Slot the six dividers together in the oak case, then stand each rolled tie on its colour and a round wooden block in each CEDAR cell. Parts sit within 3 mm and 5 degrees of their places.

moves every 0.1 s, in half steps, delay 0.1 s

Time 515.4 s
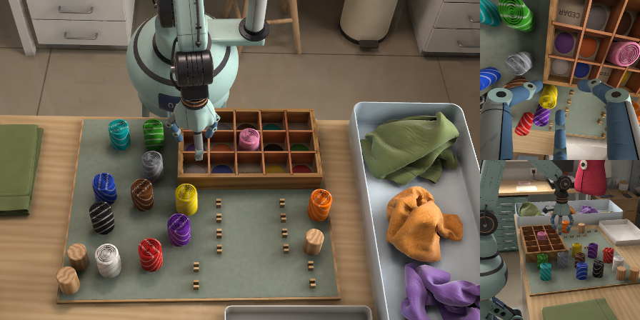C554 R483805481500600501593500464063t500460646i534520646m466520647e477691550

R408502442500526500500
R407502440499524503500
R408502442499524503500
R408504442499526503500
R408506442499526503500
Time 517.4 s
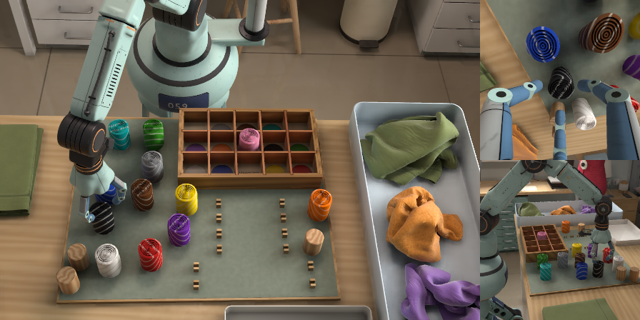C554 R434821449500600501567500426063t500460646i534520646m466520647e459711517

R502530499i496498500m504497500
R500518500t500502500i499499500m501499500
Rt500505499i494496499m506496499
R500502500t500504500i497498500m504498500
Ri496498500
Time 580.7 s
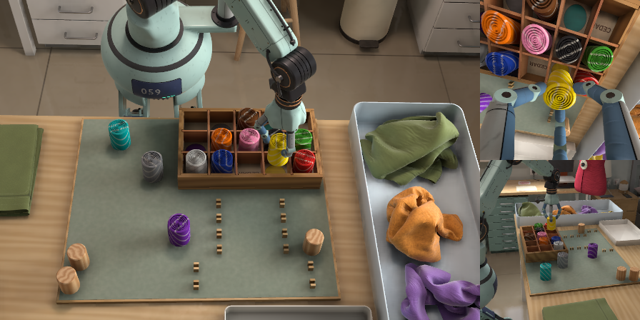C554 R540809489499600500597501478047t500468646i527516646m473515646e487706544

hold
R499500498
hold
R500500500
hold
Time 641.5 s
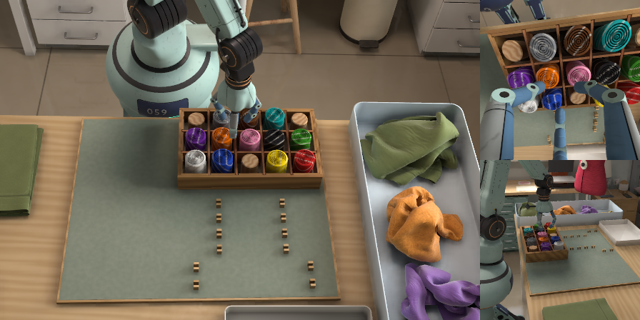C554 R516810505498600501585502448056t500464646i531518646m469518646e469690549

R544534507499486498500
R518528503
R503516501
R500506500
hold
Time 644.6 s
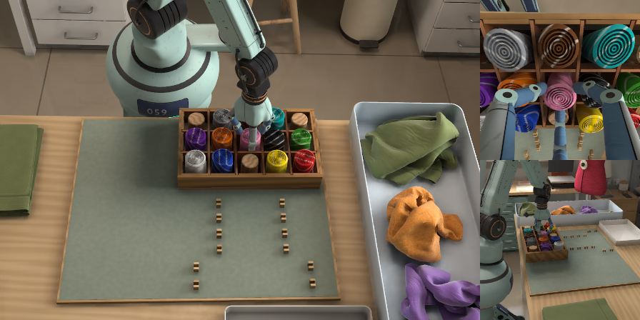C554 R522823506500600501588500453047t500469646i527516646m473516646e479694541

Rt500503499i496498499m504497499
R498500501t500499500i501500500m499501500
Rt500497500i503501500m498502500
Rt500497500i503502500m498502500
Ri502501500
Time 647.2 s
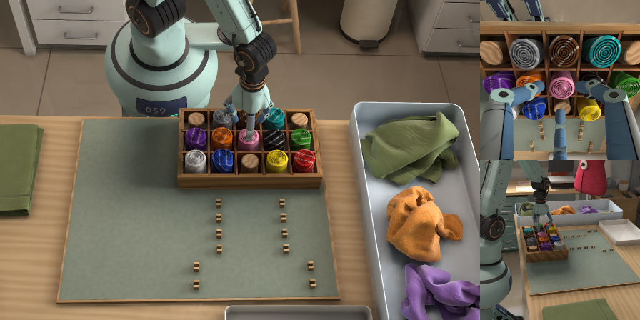C554 R519814510499600500588501453057t500463646i531518646m469518647e469691551

hold
hold
hold
hold
hold
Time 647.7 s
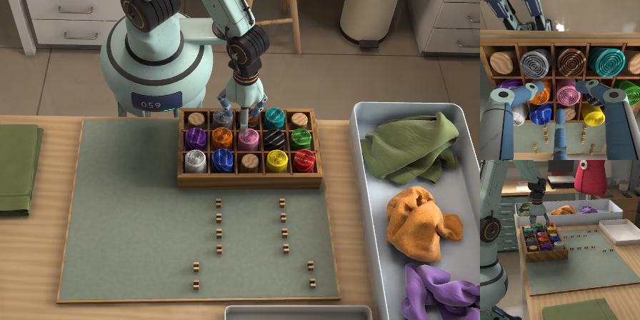C554 R517814512499600500588501453057t500463646i531518646m469518647e468691553

hold
hold
R500482500500490500500
R497464503500480500500
R494456506500470500500
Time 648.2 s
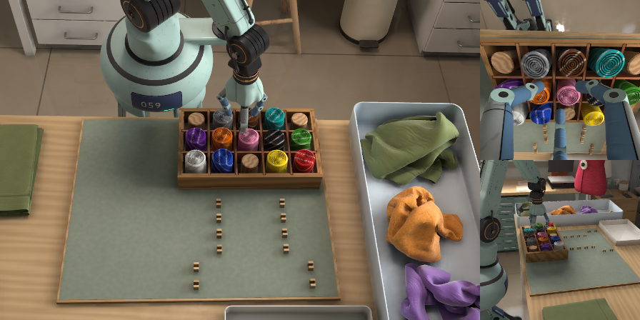C554 R516811512499600500591501458057t500463646i531518646m469518647e466690555

R492456507500464500500
R489458510500464500500
R482464516500462500500
R472478524500462500500
R467492527501464502500
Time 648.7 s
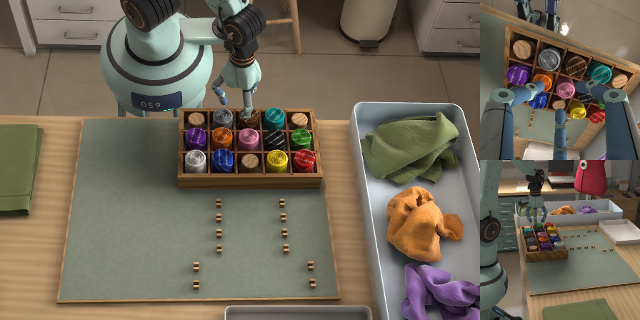C554 R513801515500600500600500490057t500463646i531518646m469518647e457688563

R470510524501464502500
R475526521501462502500
R480536517502462499500
R487542511502462499500
R492546507500464500500
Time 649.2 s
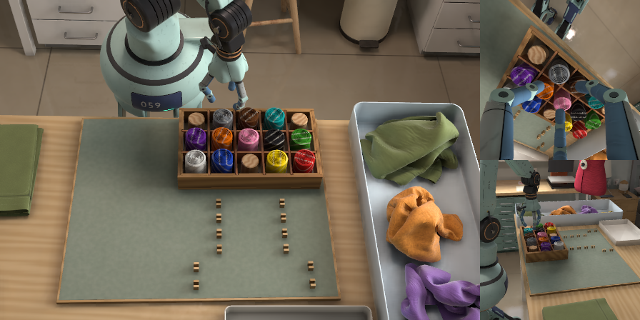C554 R506806521500600501597500526057t500463646i531518646m469518647e456687565

R497544503500466500500
R499538503500478500500
R498528501500490500500
R498514501
R500504500
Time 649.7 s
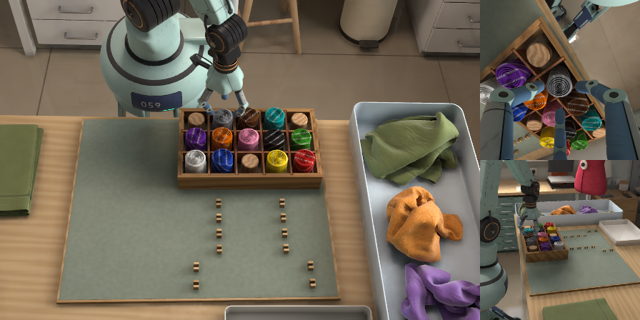C554 R505816522500600501589500545057t500463646i531518646m469518647e460688560

hold
hold
hold
R499518498498500501500
R499536498
R499538498
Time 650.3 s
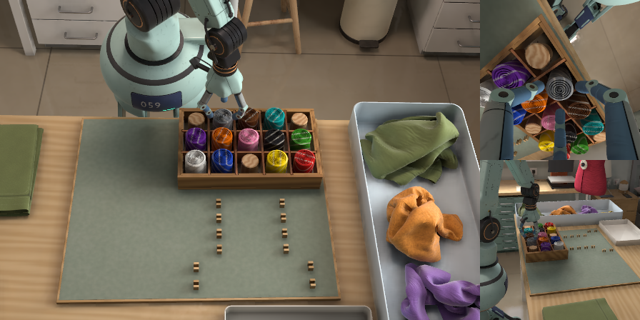C554 R505819522499600500589500546057t500463646i531518646m469518647e462689559

R500528500t500504500i497498500m504497500
R500516500
R500508500t500504500m504497500
R500502500t500504500i497498500m504498500
Rt500502500m504498499
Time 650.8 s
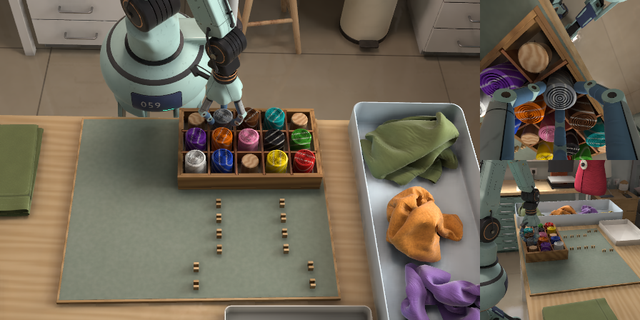C554 R505824522499600500589501546049t500467647i529517646m472516647e466690554

Rt500507498i491494497m510494496
Rt500512496i485491494m516491493
Rt500513495i484491493m516491493
Ri484491494m515491494
Rt500512496
hold
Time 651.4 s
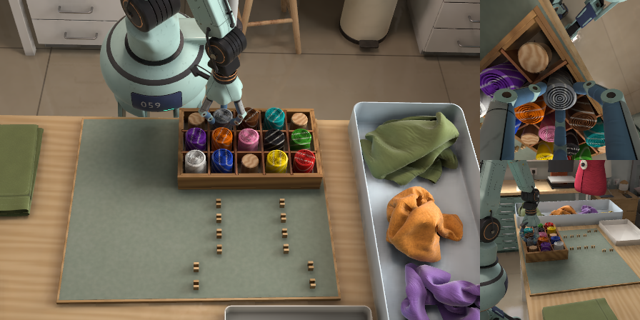C554 R505824522499600500589500546047t500468646i527516646m474515646e466690554

hold
R500496500
R500492500
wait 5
R497504503
R493508504t500509497i489493496m511493496
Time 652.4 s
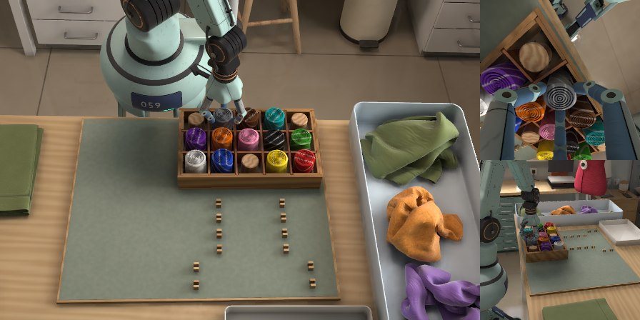C554 R505823522499600500589500546047t500468646i527516646m474515646e465690555

Rt500503499i496498499m504497499
R498500501t500499500i501501500m499501500
Rt500497500i503502500m497502500
Ri502501500m498501500
hold
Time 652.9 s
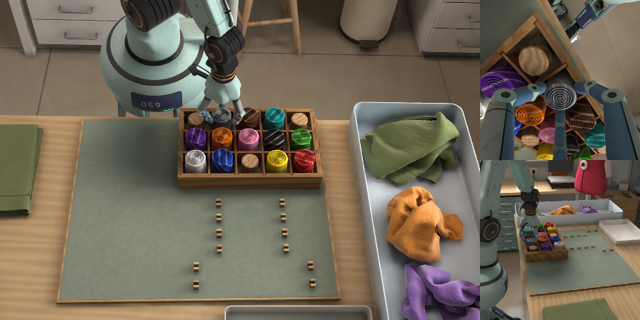C554 R504824523499600500589500546052t500466646i530517646m472517646e465690555

Rm498501500
Rt500499500i501500500
Ri501501501
Rm498501501
hold
R500498500
R501484502
R504464501t500499501
R517442501500494500500
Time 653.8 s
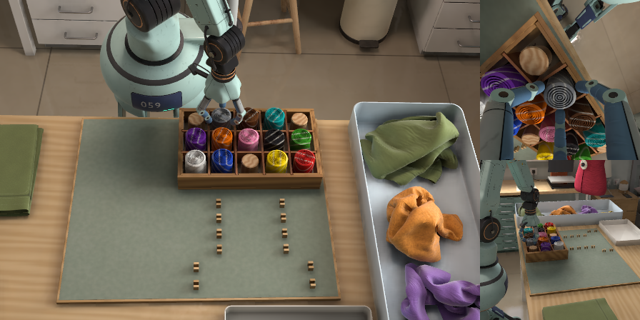C554 R504822523499600500589500546057t500464646i531518647m468519647e463689558

R536430501500486500500
R566442504500482500500
R592462504502482499500
R606484504502482499500
R606504504500482500500
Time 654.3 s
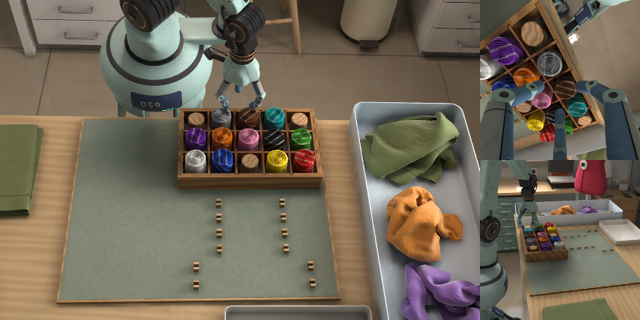C554 R520807523499600500582501557057t500463647i531518647m468519647e466689558

R592524504500484500500
R570540503502486499500
R540540500501492497500
R515532500499496498500
hold
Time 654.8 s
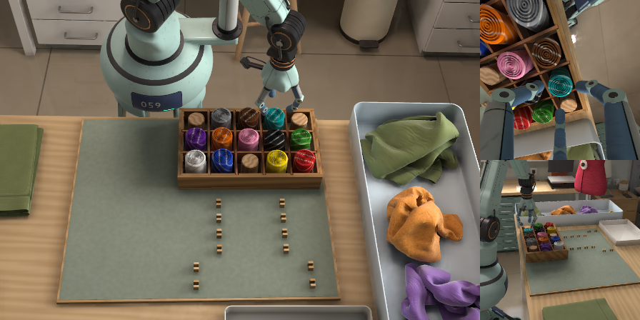C554 R539815524499600500575501566057t500463647i531518647m468519647e481694550

R498504501
hold
hold
hold
R500518500
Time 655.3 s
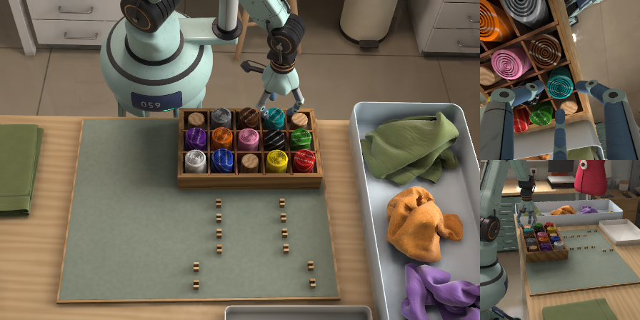C554 R539816524499600500574501567057t500463647i531518647m468519647e481694550

R500534500
R499536498
R498530501t500506500i496497500m505497500
R498518501
R500506500t500506500i496497500m505497500
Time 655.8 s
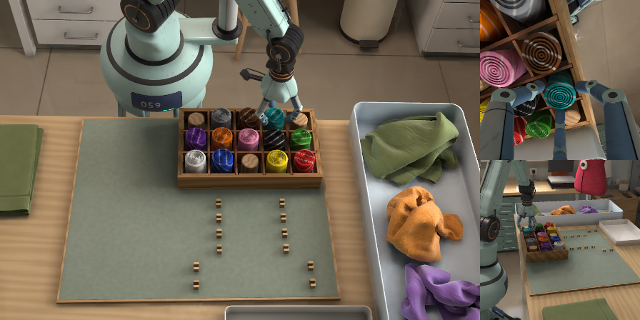C554 R539824524499600500574501567051t500467647i529517647m471517647e485697548

Rt500502499i498498499m503498499
Rt500507498i491495497m509494497
Rt500512496i485492494m515491494
Rt500514495i483491493m517490493
hold
Ri485492494
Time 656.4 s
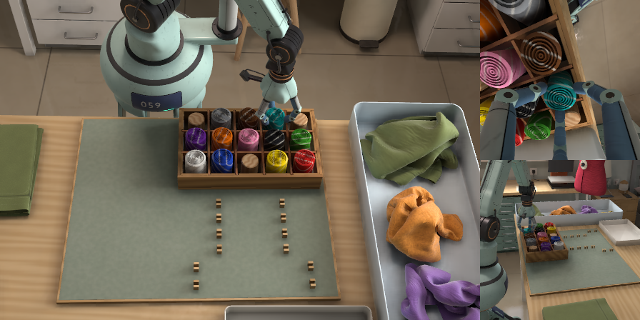C554 R539824524499600500574501567046t500469646i527515646m472516647e485697548

hold
hold
R500496500
R500494500
R500494500
hold
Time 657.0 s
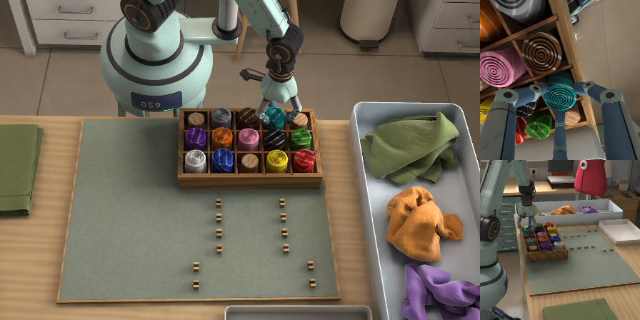C554 R539823524499600500574501567046t500469646i527516646m472516647e485696548

hold
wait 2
R497506499
R495510497t500509497i488494496m513492495
Rt500503499i496498499m504497499
Rt500499500i501500500m499501500
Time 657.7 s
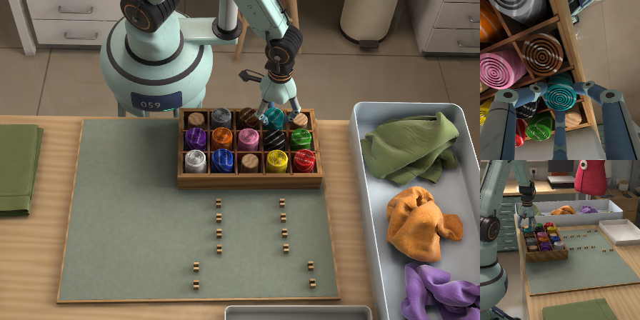C554 R538824524499600500574501567048t500469646i527516646m472517647e485697547

Rt500497500i503502500m497502500
Rt500496500i503502500m497502500
hold
hold
Rt500499500m499500500
Rt500499500i501500500
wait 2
R500484500
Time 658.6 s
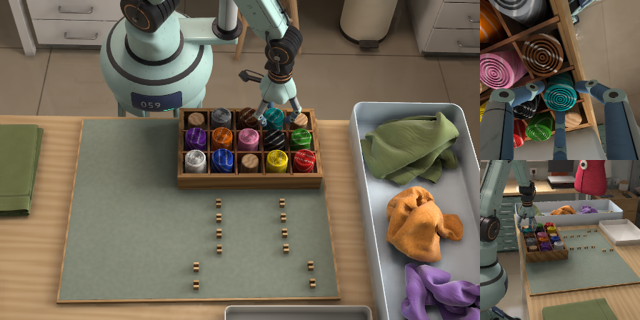C554 R538824524499600500574501567056t500464646i531518646m469519647e485697547

R501464497499498498500
R511442488499492498500
R526434475500488500500
R548450453501486502500
R565476435501484502500
